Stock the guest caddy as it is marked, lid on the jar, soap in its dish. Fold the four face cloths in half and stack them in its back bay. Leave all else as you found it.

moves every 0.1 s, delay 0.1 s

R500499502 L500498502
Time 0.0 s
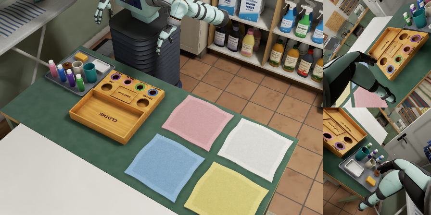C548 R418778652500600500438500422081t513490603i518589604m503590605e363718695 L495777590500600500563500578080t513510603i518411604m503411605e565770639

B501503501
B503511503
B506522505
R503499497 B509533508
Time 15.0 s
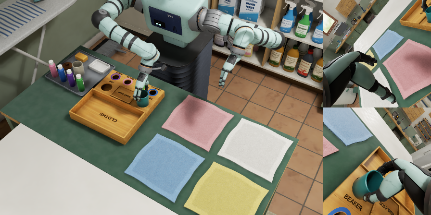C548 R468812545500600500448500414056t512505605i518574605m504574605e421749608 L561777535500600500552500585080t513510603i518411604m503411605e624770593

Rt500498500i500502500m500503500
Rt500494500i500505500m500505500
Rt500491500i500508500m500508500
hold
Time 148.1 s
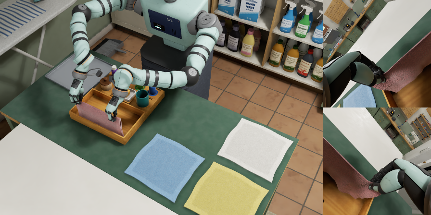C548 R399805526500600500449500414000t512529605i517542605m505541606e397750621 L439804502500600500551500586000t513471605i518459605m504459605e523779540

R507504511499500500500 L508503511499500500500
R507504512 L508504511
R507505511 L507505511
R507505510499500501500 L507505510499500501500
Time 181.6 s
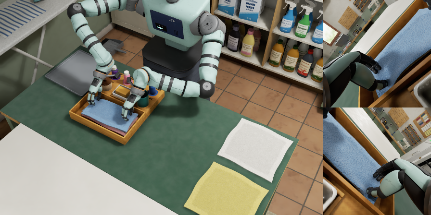C548 R411826549491599486451483415028t513519605i518560605m504560605e388754631 L452826524492599485549517585028t513481604i518440605m504440605e541800543

L501499501
Lm500501500
Rt500499499 Lt500493499i500505499m500503499
R500497500 L500496501t501486497i499509498m500505498
R500492500 L500491501t501483496i499511497m500506498
R500487500501500499500 L501486500501500499500t501491498i500506499m500504499
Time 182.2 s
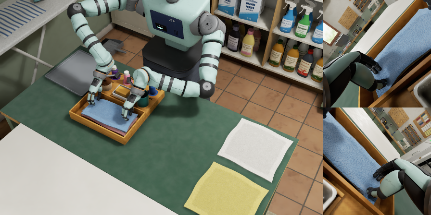C548 R411825548491599486451483415028t513519604i518560605m504560605e388754632 L452825525491599485549517585015t513473602i517447604m504444604e541799542

R501483501502500499500t501504500i500497500m500498500 L501483500502500498500t499511503i501492502m500496502
R501480501503500499500t501511498i500493498m500496499 L500480501503500499500m500494502
R501482501502500498500t500500501i500501500m500501500 L500482501502500499500
Ri500503500m500502500
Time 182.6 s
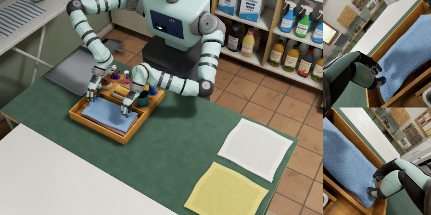C548 R411818548493599489450487414019t513524603i518556604m504557605e388749633 L452818524493599489550513586023t513478604i518442605m504442605e539796541

R501497501i500504501 L501497501
hold
Rt500498500i500501500m500501500
R501495501t500493500i500506500m500506500 L501495501501500500500t500506500i500494500m500495500
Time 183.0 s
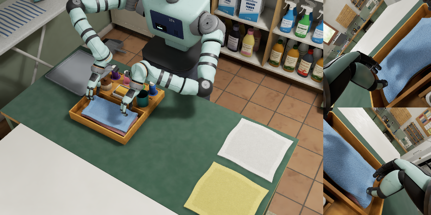C548 R411817549494599489450488414028t512519605i518560605m504560605e388748633 L452817524494599489550513586027t512481605i518441605m504440605e539796541

R502489502502501499500t500491500i500508500m500508500 L501489502502501499500t500509500i500491500m500491500
R502482503503501498500 L501482502502501498500
R502476504504501497500 L501476502503502497500m500496500
R502473505505502497500 L502473502505502497500
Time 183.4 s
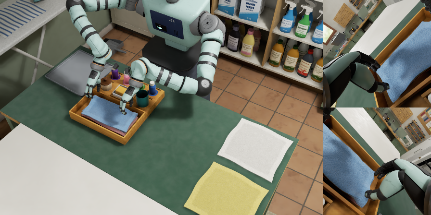C548 R412810550497600493449493415044t512511605i518567605m504568605e389744634 L452811525496600493552508585044t512489605i518432605m504432605e537792540

R503472504505502497500 L502472502505502497500
R503477503504502498500 L501476502504501497500
R502483503503501498500 L501483501503501498500
R501490502 L501490501
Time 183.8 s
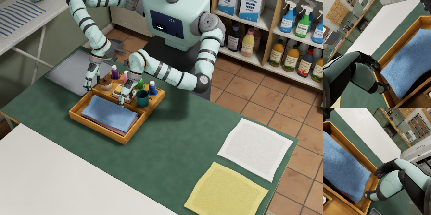C548 R412801551500600500446500416044t512511605i518568605m504568605e390738635 L452801526500600500554500584045t512489605i518432605m504432605e534785538

hold
hold
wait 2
B500501500
B500504500
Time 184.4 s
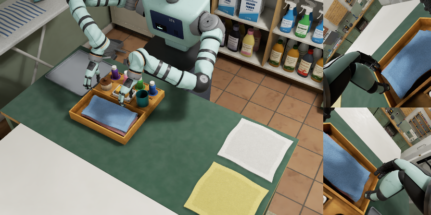C548 R412800551500600500446500416044t512511605i518568605m504568605e390737635 L452800526500600500554500584045t512489605i518432605m504432605e534785538

B500511500
B500518500
B499525500
B499531500
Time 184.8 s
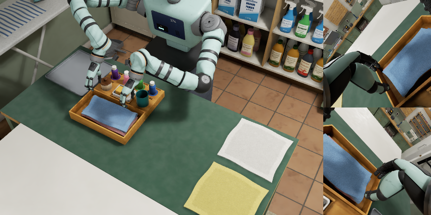C548 R417800548501600500446500416044t512511605i518568605m504568605e397737631 L457800523500600500554500584045t512489605i518432605m504432605e541785534

B500537499
B500542499
B499548500
B499553500
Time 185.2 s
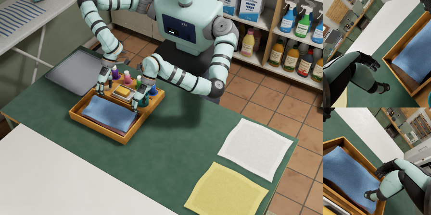C548 R432800539501600500446500416044t512511605i518568605m504568605e412737622 L472800514500600500554500584045t512489605i518432605m504432605e556785524

B499557500
B499561500
B499564499
B499567499
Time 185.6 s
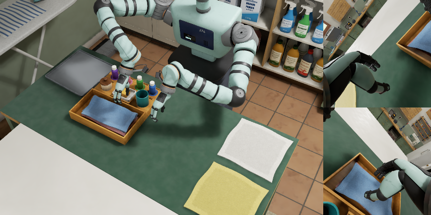C548 R454800525500600500446500416044t512511605i518568605m504568605e435737608 L494800500500600500554500584045t512489605i518432605m504432605e579785510

B499569500
B499569500
B499570499
B498571499
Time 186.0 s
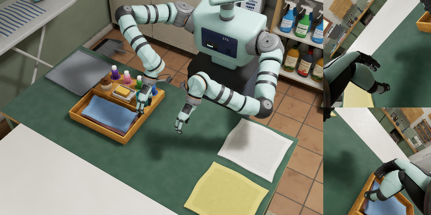C548 R480800509500600500446500416044t512511605i518568605m504568605e462737591 L520800483500600500554500584045t512489605i518432605m504432605e605785493

B498570500
B499568500
B499566500
B499564499
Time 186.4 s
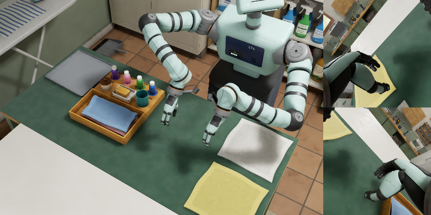C548 R507800493500600500446500416044t512511605i518568605m504568605e488737575 L547800467500600500555500584045t512489605i518432605m504432605e631785477

B499560499
B499556500
B499551500
B500547500
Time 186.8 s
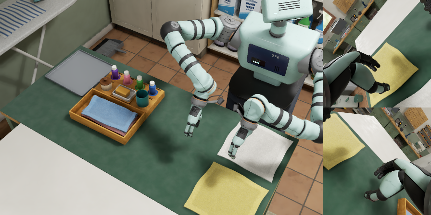C548 R529800479500600500446500416044t512511605i518568605m504568605e510737562 L569800453500600500555500584045t512489605i518432605m504432605e653785463

B500542500
B499536499
B499529499
B500523500
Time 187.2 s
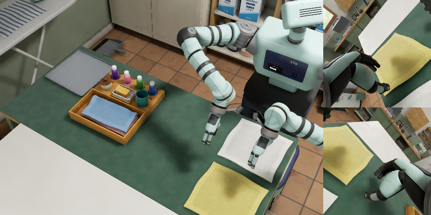C548 R544800469500600500446500416044t512511605i518568605m504568605e523737554 L584800443500600500555500584045t512489605i518432605m504432605e666785455

B500517500
B500510500
hold
hold
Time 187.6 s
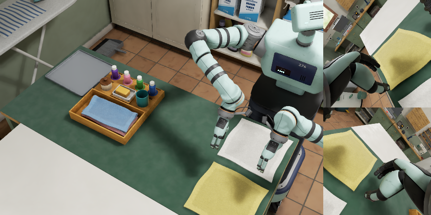C548 R550800466500600500446500416044t512511605i518568605m504568605e528737551 L589800440500600500555500584045t512489605i518432605m504432605e671785452

hold
hold
hold
R501499499 L502499499
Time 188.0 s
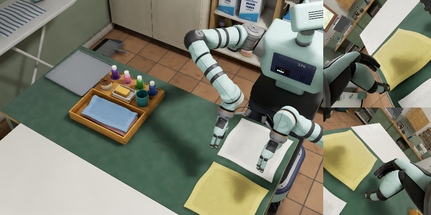C548 R549800467500600500446500416044t512511605i518568605m504568605e527737551 L589800441500600500555500584045t512489605i518432605m504432605e671785452

R498501495 L498500495
R495503491 L494502490
R491505484 L491506483
R488507477500501500500 L488508478
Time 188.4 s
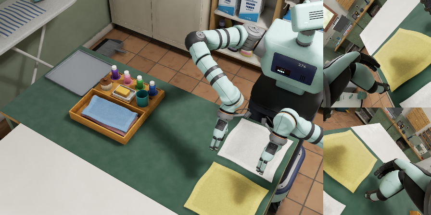C548 R547802463500600500446501416044t512511605i518568605m504568605e529739548 L587801437500600500555500584045t512489605i518432605m504432605e669785452

R487509475 L487509474500501500500
R487509474 L487509473
R486508474499501501500 L486509474
R486509475 L486509474
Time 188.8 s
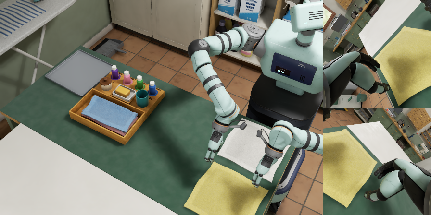C548 R542806451501600501445501417044t512511605i518568605m504568605e533745539 L581806425501600501555499583045t512489605i518432605m504432605e664784454

R487511476 L487511475499501501500
R489514478 L489513477
R492517483499501501500 L491518483
R494521489 L494521489
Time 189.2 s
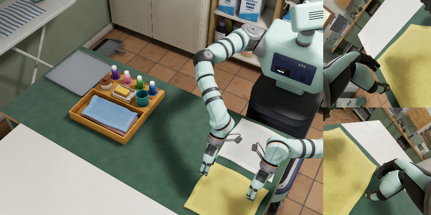C548 R536813440500600501444501417045t512511605i518568605m504568605e538753531 L576813413500600501556499583045t512489605i518432605m504432605e658783456

R496521493 L496521493
R497520496 L498521495
R499519498 L499519498
R500516499 L500516500
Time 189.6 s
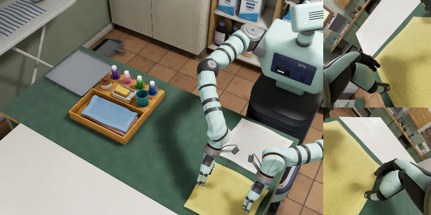C548 R535823437500600500443500418045t512511605i518568605m504568605e541760528 L574823410500600500556500583045t512489605i518432605m504432605e656786458

R501514501 L501513501
R501511502 L501511501
R501509502 L501509501
R501508501 L501508502500501500500
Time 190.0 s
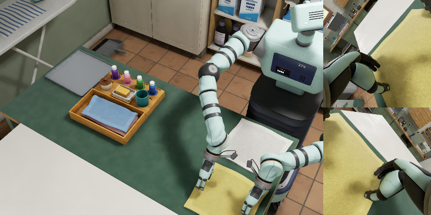C548 R535829436500600500444500417045t512511605i518568605m504568605e542764527 L574829409500600500556500583045t512489605i518432605m504432605e656788459

R501506501 L501507502
R501505502 L501505501
hold
hold
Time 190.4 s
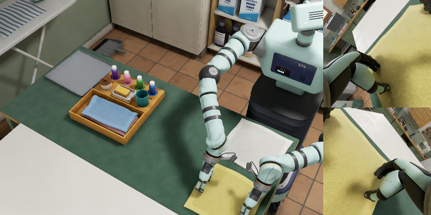C548 R535832436500600500444500417044t512511605i518568605m504568605e543765527 L574832409500600500557500582045t512490605i518432605m504432605e656789459

L501501501
Lt501500500i499500500
Rt500504500i500497500m500498500 Lt501496500i499503500m500503500
Rt500506500i500495500m500495500 Lt500494500i500505500m500505500
Li500505500
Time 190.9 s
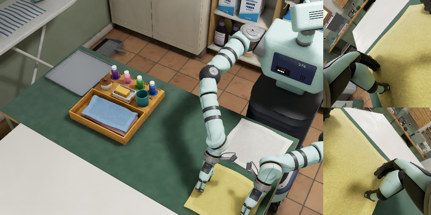C548 R535832436500600500444500417041t512513605i518566605m504566605e543765527 L574832410500600500557500582042t513488605i518434605m504434605e656789459

Rt500505500i500495500m500495500 Li500505500m500505500
Rt500505500i500495500m500496500 Lt500495500i500505500m500505500
Ri500495500m500495500 Li500505500m500505500
Rt500505500i500495500m500496500 Lt500495500i500505500m500505500
